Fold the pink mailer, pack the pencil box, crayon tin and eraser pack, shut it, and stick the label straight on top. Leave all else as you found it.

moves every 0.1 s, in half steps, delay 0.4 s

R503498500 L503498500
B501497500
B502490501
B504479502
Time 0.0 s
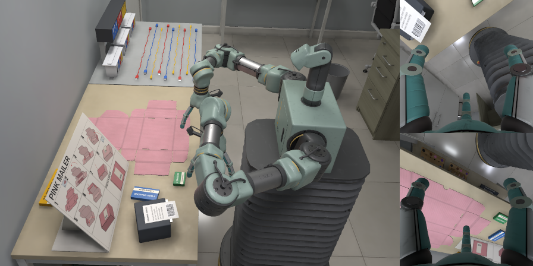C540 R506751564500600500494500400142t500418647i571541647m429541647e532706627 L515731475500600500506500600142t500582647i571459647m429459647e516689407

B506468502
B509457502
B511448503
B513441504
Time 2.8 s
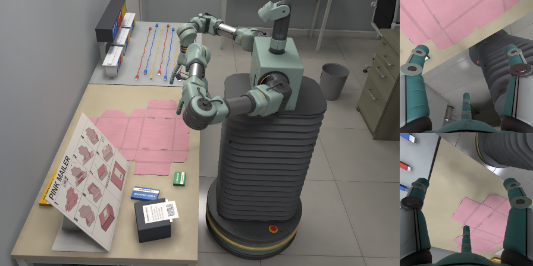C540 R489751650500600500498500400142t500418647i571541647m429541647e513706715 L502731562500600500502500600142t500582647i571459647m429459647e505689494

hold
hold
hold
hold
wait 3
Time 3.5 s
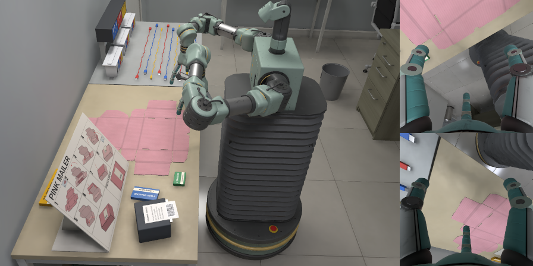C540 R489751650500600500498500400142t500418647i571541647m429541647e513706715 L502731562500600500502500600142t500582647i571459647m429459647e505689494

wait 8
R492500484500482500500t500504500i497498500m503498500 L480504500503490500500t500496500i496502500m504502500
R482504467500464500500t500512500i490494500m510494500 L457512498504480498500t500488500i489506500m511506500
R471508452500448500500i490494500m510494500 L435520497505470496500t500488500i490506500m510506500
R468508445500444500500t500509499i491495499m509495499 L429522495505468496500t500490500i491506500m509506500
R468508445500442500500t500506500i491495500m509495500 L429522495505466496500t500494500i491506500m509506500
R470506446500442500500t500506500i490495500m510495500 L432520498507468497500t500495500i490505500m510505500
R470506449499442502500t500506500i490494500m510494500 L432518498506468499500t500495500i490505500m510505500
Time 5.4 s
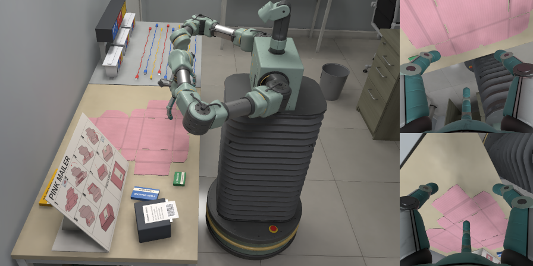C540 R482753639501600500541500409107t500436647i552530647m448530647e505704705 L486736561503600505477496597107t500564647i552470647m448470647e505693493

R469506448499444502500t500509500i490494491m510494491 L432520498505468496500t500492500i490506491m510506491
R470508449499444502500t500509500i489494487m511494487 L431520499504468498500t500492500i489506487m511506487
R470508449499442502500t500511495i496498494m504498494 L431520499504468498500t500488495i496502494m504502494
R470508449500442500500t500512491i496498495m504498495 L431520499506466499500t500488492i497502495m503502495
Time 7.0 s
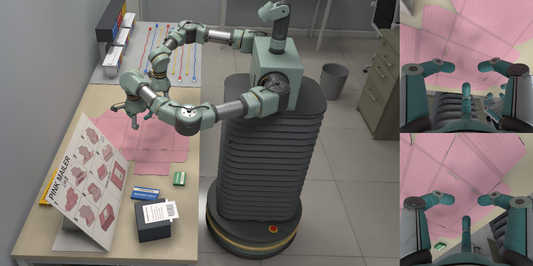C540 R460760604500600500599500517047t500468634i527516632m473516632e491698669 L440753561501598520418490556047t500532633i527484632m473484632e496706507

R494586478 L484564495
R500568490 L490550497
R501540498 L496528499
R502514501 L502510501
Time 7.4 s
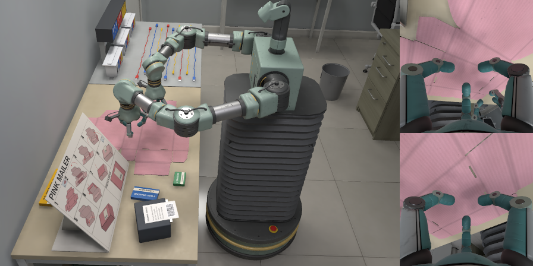C540 R455766596501600500589499545047t500468633i527516632m473516632e490699658 L433763560501598521414490550047t500531633i527484632m473484632e494711512

hold
R504498501
hold
hold
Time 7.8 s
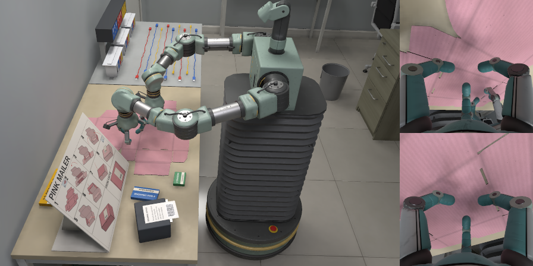C540 R455777594501600500587499549047t500468633i527516632m473516632e490707654 L431771559501598521414490550047t500531633i527484632m473484632e494716514

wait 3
R505494504 L505494504
L506492505
R504494505
hold
hold
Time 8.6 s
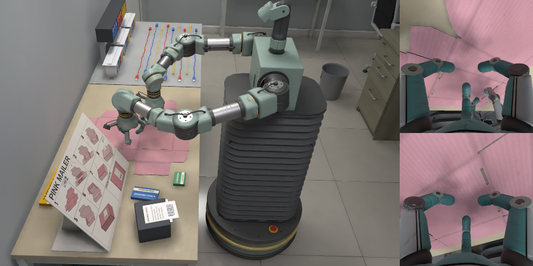C540 R455777594500600500587500549047t500468633i527516632m473516632e490707654 L431771559500598521414490550047t500531633i527484632m473484632e494716514

R503498502
hold
R503502502
R503518502
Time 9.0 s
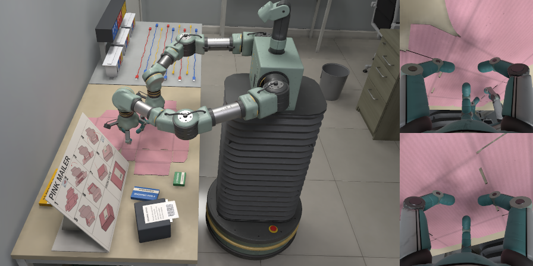C540 R455777594500600500587500549047t500468633i527516632m473516632e490707655 L432770559500598521414490550047t500531633i527484632m473484632e494716514

R504536501
R503542500
R503536500
R502520501
Ri500500501
Rm500500501
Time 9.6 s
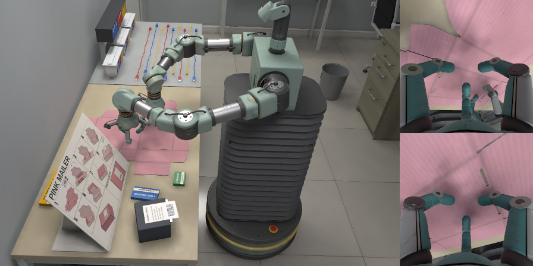C540 R455780594500600500587500549047t500468633i527516632m473516632e490709655 L432770559500598521414490550047t500531633i527484632m473484632e494716514

hold
Rm499500502
Rt500499501
R505510521i501500502
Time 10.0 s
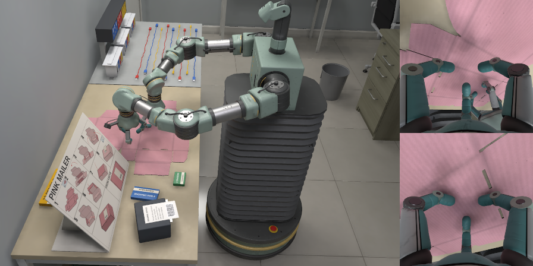C540 R455783594500600500587500549046t500469632i527516631m473516631e490711654 L432770559500598521414489550047t500531633i527484632m473484632e494716514

R504510550
R504510577i501500503
R504510597t500499502i502501503m500502503
R505510602i503502503e511512584
R505510602i504503503
R504512582i505503502m500503502
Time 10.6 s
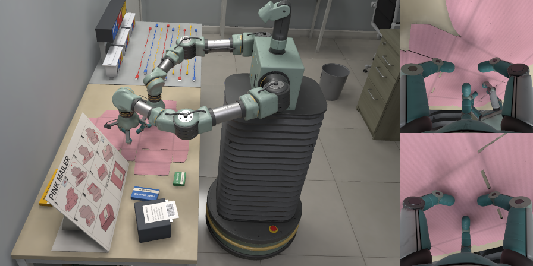C540 R455783595500600500587500549046t500469632i526515631m472514632e490711656 L432770559500598521414490550047t500531633i527484632m473484632e494716514

R504512555
R504496528i505503502m501504502
R502474514i505503503
R492454524497500500500m502505502
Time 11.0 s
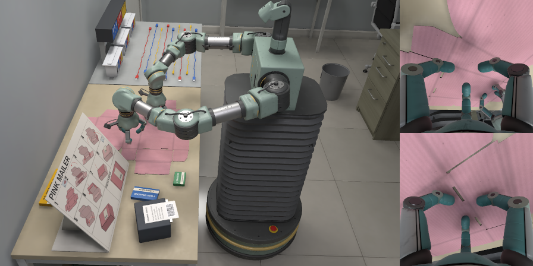C540 R455782610500600499587501549045t500468633i525514632m472514632e491711670 L432770559500598521414490550047t500531633i527484632m473484632e494716514

R476438547492500501500t500500499i501501500m501501500
R460440572486500502500i498499498m500498499
R447450587483500500500t500501499i497498498
R437466590483500500500m500498499
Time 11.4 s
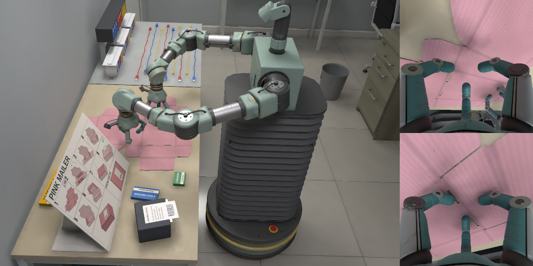C540 R456782616500600500587500549049t500468634i529516634m472516634e492710675 L432771559500598521414490550047t500531633i527484632m473484632e494716514

R428478589480500500500
R427490583482500501500
R427496580482500501500
R443496562487500501500
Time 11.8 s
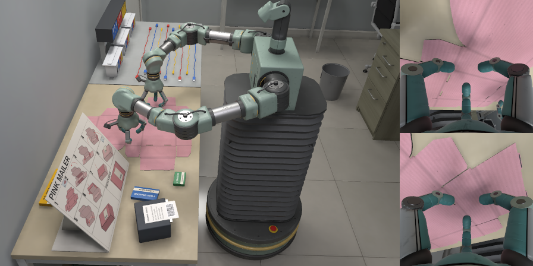C540 R450773625500600494587503549048t500468633i529516633m473516634e495705684 L432770559500598521414490550047t500531633i527484632m473484632e494716514

R462496542492500501500
R484498518
hold
R502498501
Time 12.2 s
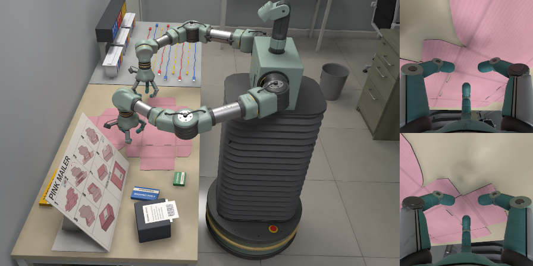C540 R438770639500599483587508548047t500469633i528516633m473516633e497706689 L431770559500598521414490550047t500531633i527484632m473484632e494716514

hold
hold
hold
hold
